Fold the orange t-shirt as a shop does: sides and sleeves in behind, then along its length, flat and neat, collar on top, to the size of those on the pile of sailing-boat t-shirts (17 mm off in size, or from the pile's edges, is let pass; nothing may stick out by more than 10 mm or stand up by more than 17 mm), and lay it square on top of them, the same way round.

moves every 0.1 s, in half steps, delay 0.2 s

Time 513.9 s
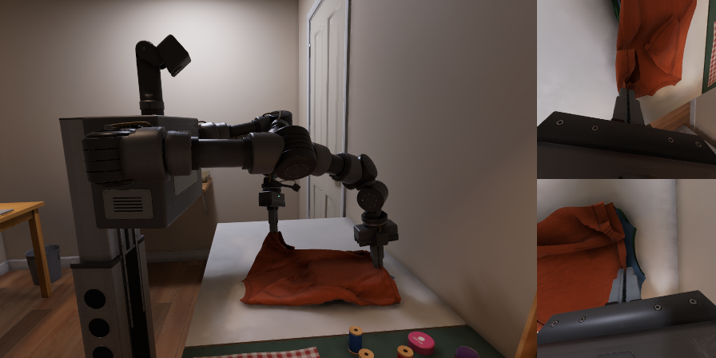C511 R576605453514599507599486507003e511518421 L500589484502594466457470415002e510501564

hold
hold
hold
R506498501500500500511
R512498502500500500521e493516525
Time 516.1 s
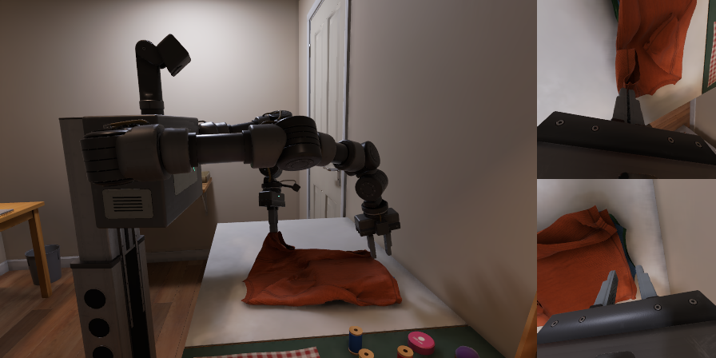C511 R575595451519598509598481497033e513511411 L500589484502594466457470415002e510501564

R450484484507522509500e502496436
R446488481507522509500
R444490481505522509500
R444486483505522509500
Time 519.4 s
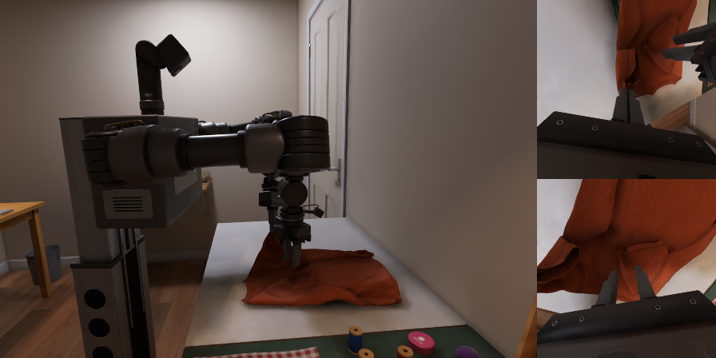C511 R512602452499600506555506417030e514511391 L500589484502594466457470415002e510501564

R501528510492504499500
R499530508492504499500
R498532504492502497500
R500532502491500495500e501506536
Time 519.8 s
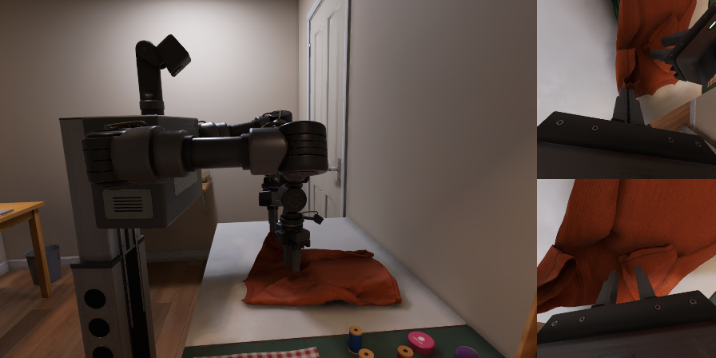C511 R513608455500600500552501415030e514515399 L500589484502594466457471415002e510501564

R500530500491500495500e501494540
R500524500493500495500e500494532
R498518500
R500510498498500498500
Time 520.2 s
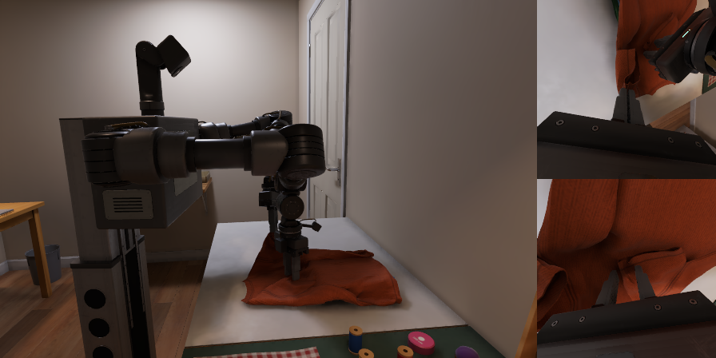C511 R513615455503600494552494415030e514515406 L500589485502594466457470415002e510501564

R500502498
hold
hold
hold
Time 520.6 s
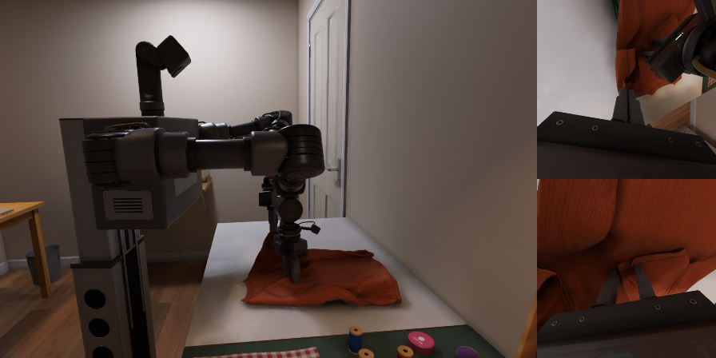C511 R513616454504600494552492415029e514516407 L500589484502594466457470415002e510501564

hold
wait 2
R500500498500500500494
R502500496500500500490
R503500494
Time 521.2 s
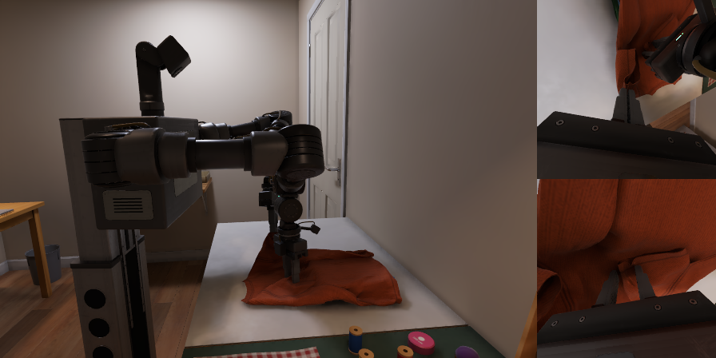C511 R512616454504600494552492415030e514516407 L500589484502594466457470415002e510501564

R503500494500500500489
R502500496500500500491
R502500496500500500493
R502500496500500500503
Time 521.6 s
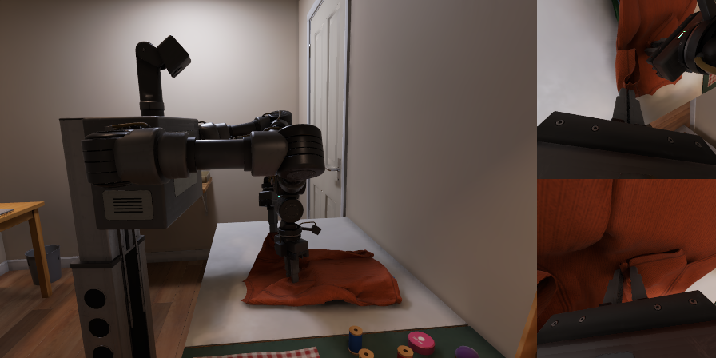C511 R513616453504600494552492415011e514516406 L500589484502594466457470415002e510501564

R500500498
hold
hold
hold
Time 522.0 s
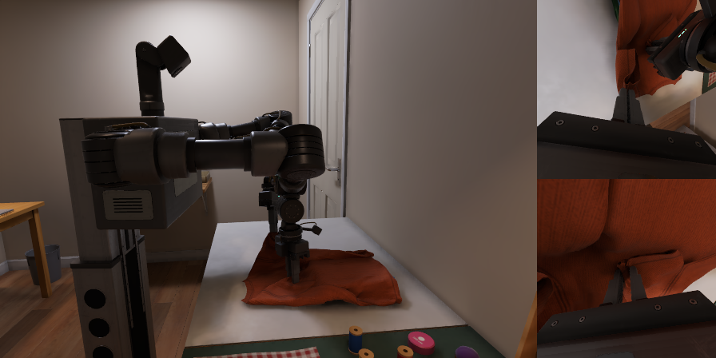C511 R513616453504600494552492415014e514516405 L500589484502594466457470415002e510501564

hold
R502500498502500500495
R502500496
R503500494
R503500494500500500497
hold
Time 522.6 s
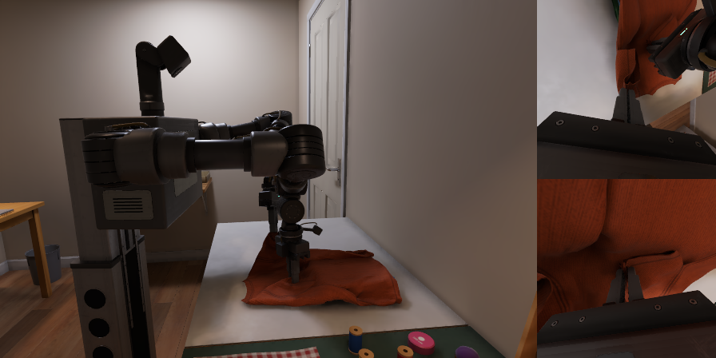C511 R514616452504600494552493415007e514516404 L500589484502594466457470415002e510501564

R500498498500500500504
R500498500500500500495
hold
hold
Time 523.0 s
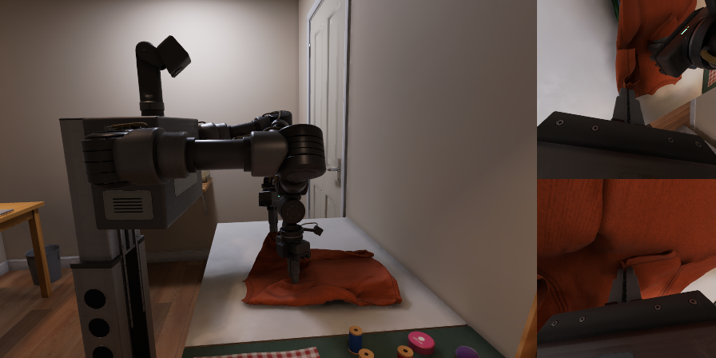C511 R514616452504600494552493415003e514516404 L500589484502594466457470415002e510501564

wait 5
R498492498
R497482496502500502500
R497468490504500502500
R496458485505498505500
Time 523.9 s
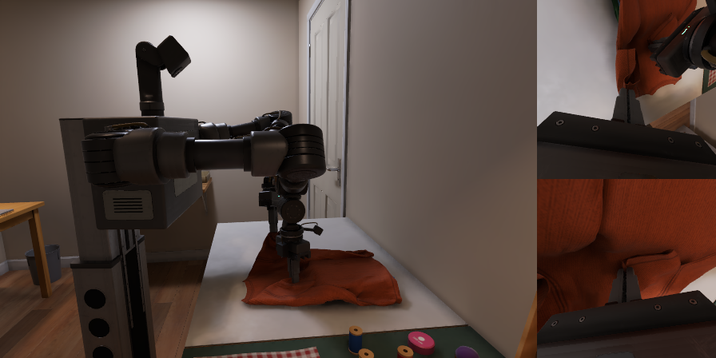C511 R514615452504600495552493415003e514515403 L500589484502594466457470415002e510501564

R494452481509498505500
R493450477511498505500
R494446471514498504500
R490446465514496504500
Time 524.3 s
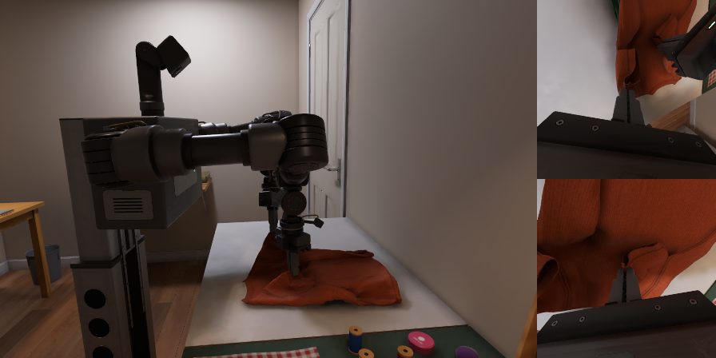C511 R513606449501600500553499415003e514509393 L500589484502594466457470415002e510501564

R489446460514496504500
R489450458516498504500
R490458454516498504500
R490468452516498504500e471484414
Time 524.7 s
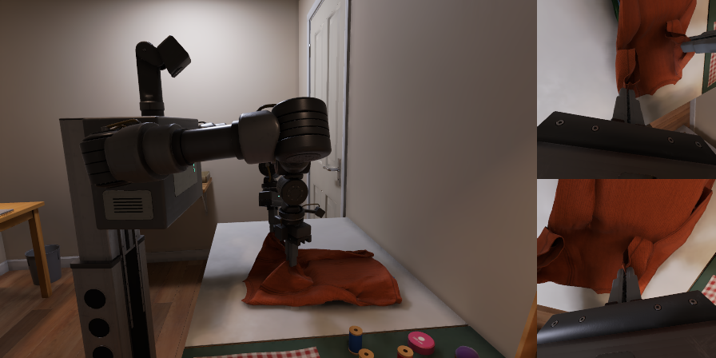C511 R511595441499600509555509417003e510503376 L500589484502594466457470415002e510501564

R490480450514498504500
R492490449514498504500
R493496447516500504500
R495496445516500502500
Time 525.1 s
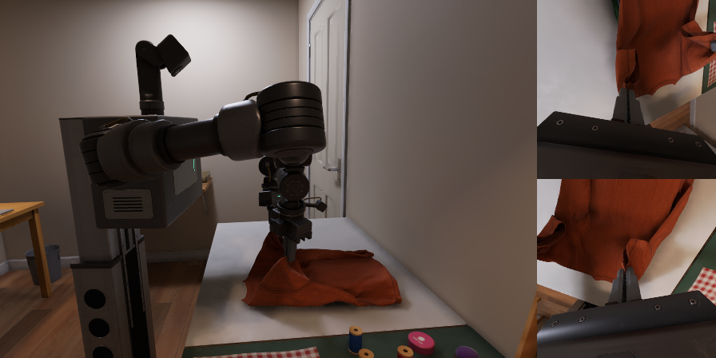C511 R509589431496598520556519419003e504501358 L500589484502594466457470415002e510501564

R497498447514500502500
R498498451512500502500
R499498464508500501500
R499500476506500501500
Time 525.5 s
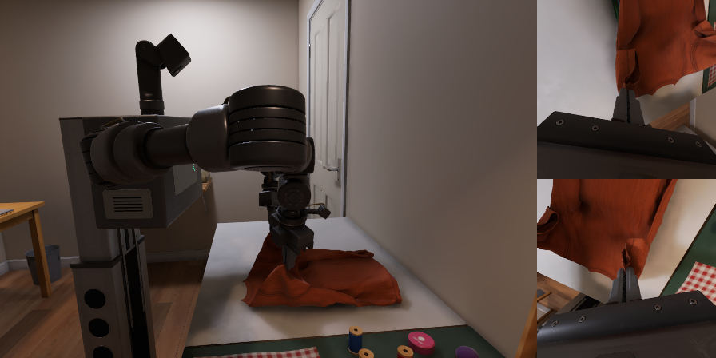C511 R508589420495595530555528422003e494505342 L500589484502594466457470415002e510501564

R500500488
hold
hold
hold
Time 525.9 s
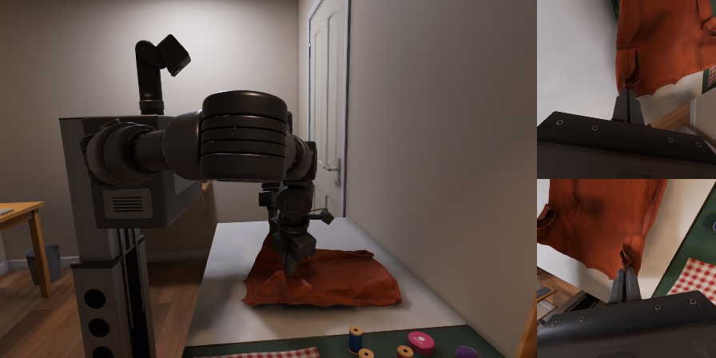C511 R508588416494594534555531423003e491506337 L500589484502594466457470415002e510501564

hold
L499496494500502500500
L500492486502502500500
L501488476504504499500
L502486468506504499500
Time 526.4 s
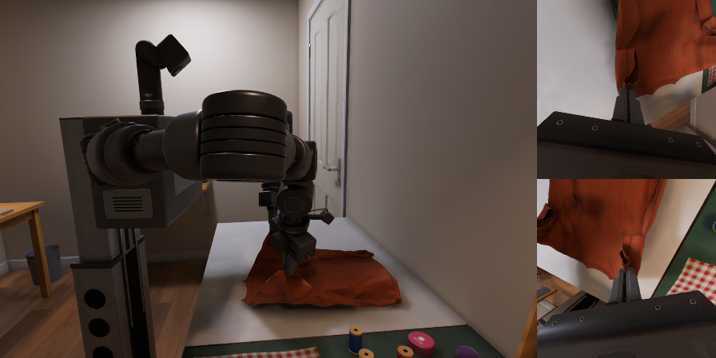C511 R508588416494594533555531422003e491506337 L500589483502594467456471415002e510500562

L503484460508506499500
L506484456508506499500
L504490452508508497500
L504496450508508497500
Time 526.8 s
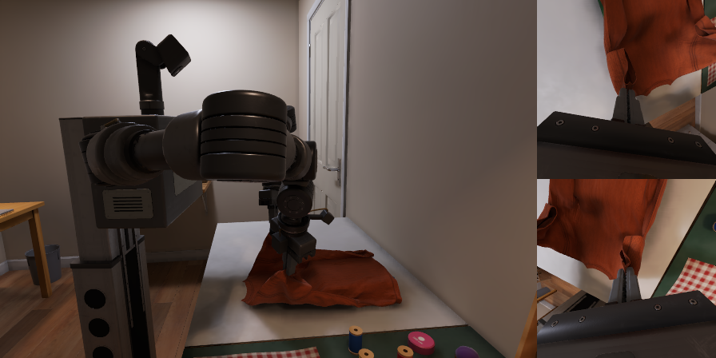C511 R508588416494594533555531422003e491506337 L501586476502596472452476415002e513496550

L505502448506506499500e509490431
L505508446502506498500e506498436
L505514446500508498500
L505520446500508498500
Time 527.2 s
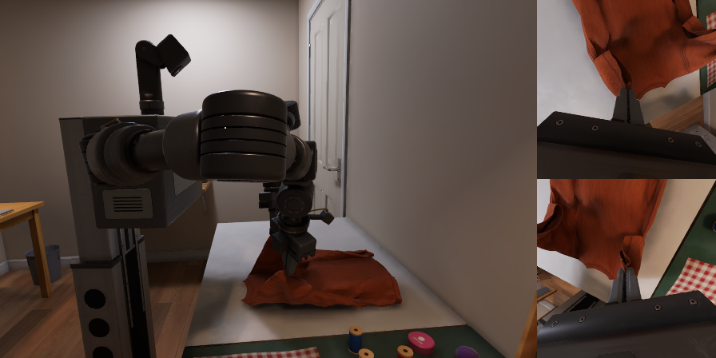C511 R508588416494594533555531422003e491506337 L502586465502597476448480417002e515494536

L505522448502508498500
L504526450502506498500
L504528456502506498500
L503530460502506498500
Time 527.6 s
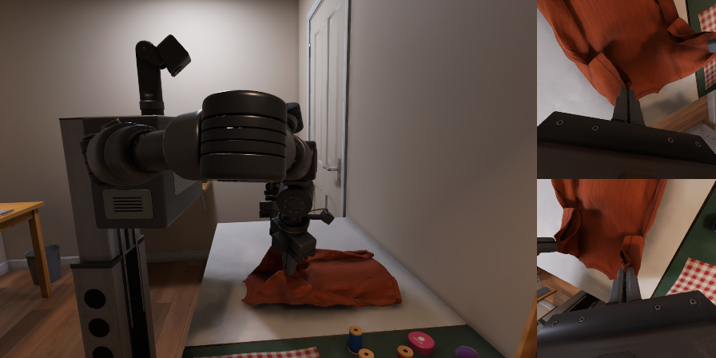C511 R508588416494594533555531422003e491506337 L503590454501597477443482419002e516497524

L503532464500506498500
L502538468500506498500
L502542472500504498500
L501546474502504498500
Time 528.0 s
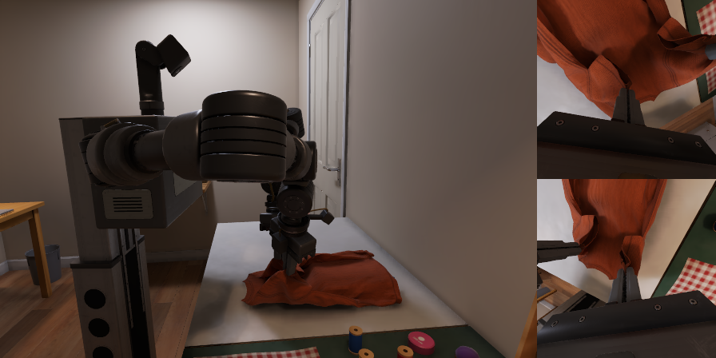C511 R508588416494594533555531422003e491506337 L503597446501598478440483422002e516503515

L501542478
L500536484500504498500
R498500500 L499530490
L499522494500502500500e498510488
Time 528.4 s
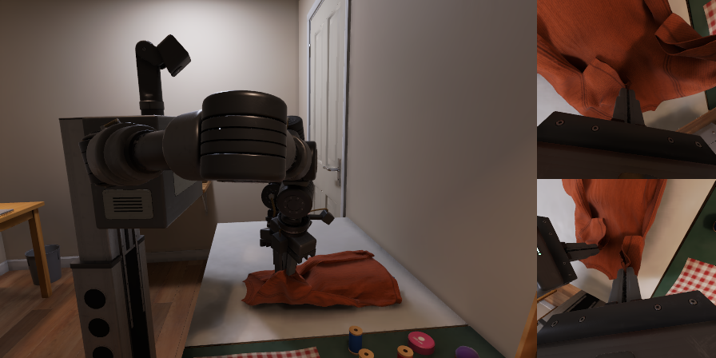C511 R508588415494594533555531422003e491506337 L503606441502598479438485423002e515510509

hold
L500502500
hold
L500500500
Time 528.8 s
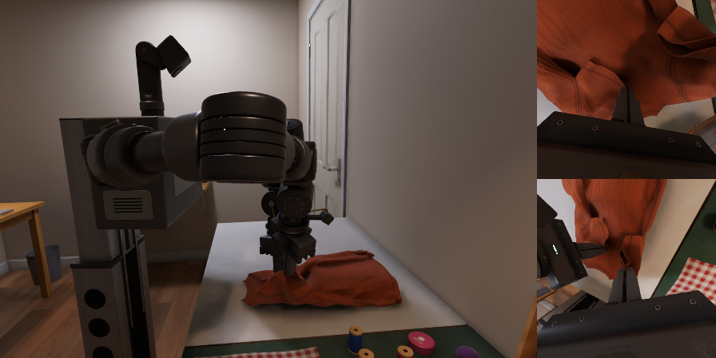C511 R508588415494594533555531422003e490506337 L503609441502598479437485424002e515511507

hold
R500500500 L501500496
R500500498502500500500 L501500490
R501502496504500501500 L502502484502500500500
R501502496506500499500 L502504482
R501504496506500499500 L503504480
